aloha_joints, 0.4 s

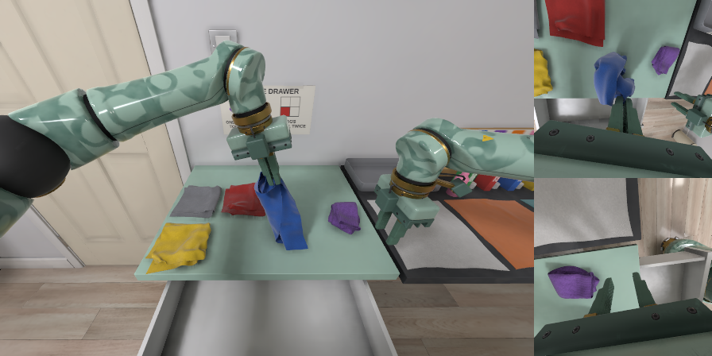R joints 128 51 -112 103 -109 97 -75, 544 -270 857, 0 -1 -100, -100 -9 0, 34. L joints 119 12 -84 72 -108 105 24, 594 -15 968, 1 -28 -96, -9 -96 28, 3. Torso joints 165. Base. Head 0 34. Camera 238 0 1214, 82 0 -57, 0 -100 0
[2.074, 0.209, -1.458, 1.261, -1.884, 1.830, 0.421, 0.03, 2.227, 0.885, -1.962, 1.805, -1.901, 1.699, -1.316, 0.31, 0.165, 0.000, 0.000, 0.000, -0.001, 0.602]

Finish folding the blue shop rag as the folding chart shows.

[1.984, 0.346, -1.474, 1.373, -1.893, 1.767, 0.398, 0.02, 2.208, 0.861, -1.947, 1.797, -1.894, 1.687, -1.284, 0.31, 0.165, 0.000, 0.000, 0.000, -0.001, 0.604]
